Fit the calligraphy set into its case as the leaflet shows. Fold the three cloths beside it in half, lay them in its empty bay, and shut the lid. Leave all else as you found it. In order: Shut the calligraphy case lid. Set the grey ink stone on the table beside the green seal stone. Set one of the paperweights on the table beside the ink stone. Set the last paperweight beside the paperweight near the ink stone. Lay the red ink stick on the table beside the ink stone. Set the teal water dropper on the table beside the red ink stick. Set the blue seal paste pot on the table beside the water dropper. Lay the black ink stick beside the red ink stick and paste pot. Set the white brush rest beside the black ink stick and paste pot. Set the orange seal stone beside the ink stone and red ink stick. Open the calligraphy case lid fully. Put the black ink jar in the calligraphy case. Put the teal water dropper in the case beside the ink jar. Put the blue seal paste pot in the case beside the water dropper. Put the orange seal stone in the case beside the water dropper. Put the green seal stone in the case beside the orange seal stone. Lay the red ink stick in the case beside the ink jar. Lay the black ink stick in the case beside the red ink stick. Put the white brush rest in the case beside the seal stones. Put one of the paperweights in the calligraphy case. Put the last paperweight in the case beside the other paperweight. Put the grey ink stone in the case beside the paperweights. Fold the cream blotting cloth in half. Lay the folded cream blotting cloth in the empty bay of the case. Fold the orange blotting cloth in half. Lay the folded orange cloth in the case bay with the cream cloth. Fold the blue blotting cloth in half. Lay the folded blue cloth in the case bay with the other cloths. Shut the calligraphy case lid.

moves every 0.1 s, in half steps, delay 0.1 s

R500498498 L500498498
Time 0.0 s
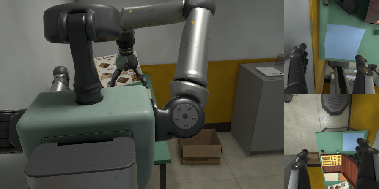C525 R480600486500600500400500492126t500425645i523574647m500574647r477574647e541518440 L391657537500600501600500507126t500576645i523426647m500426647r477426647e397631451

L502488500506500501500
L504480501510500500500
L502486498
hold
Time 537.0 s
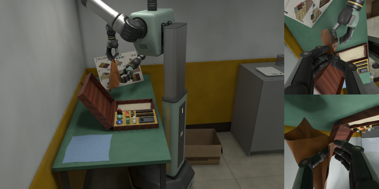C525 R452676703447534422583500444013t500483645i523515647m500514647r477514647e538595785 L440630705500600500593499463000t500497641i523486647m500483648r477486646e417518644

R496500497t500505500i500495500m500494500r500494500
Rt500505500i500495500m500494500r500494500
R500498498t500505500i500494499m500494499r500494499
Rt500505500i500494499m500494499r500494499
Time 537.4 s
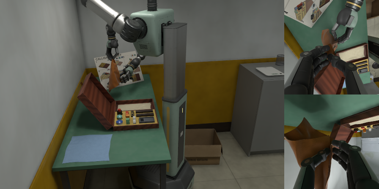C525 R451676703447534422583500444001t500488645i523509647m500507647r477507647e537595785 L440630705500600500593499463000t500497641i523486647m500483648r477486646e417519644

Rt500505500i500495500m500494499r500495500
Rt500506499i500496500
Rt500503499i500501500m500496498r500499500
Rt500511495i500496498m500491496r500496498
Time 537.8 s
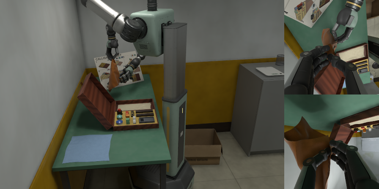C525 R452676703447534422583500444000t500490646i523503646m500506648r477501647e537595785 L440630705500600500593499463000t500497641i523486647m500483648r477486646e417518644

Rt500519491i500493497m500487494r500492496
Rt500524487i500490496m500484493r500490495
hold
Rm500482492
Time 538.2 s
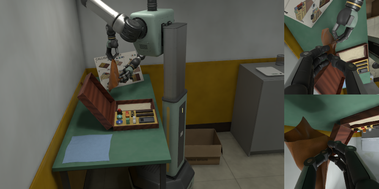C525 R452676703447534422583500444000t500494645i523496644m500508649r477494643e537595785 L440630705500600500593499463000t500497641i523486647m500483648r477486646e417519644

hold
hold
hold
hold
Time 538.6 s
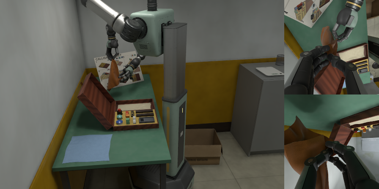C525 R452676703447534422583500444000t500495644i523493642m500509649r477492642e537595785 L440630705500600500593499463000t500497641i523486647m500483648r477486646e417519644

hold
hold
hold
hold
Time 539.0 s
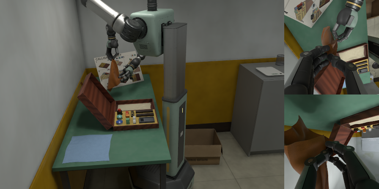C525 R452676703447534422583500444000t500495644i523493642m500509649r477492642e537595785 L440630705500600500593499463000t500497641i523486647m500483648r477486646e417519644

hold
hold
hold
hold
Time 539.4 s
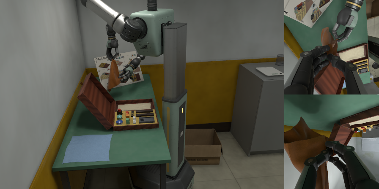C525 R452676703447534422583500444000t500495644i523493642m500509649r477492642e537595785 L440630705500600500593499463000t500497641i523486647m500483648r477486646e417519644

hold
hold
hold
hold
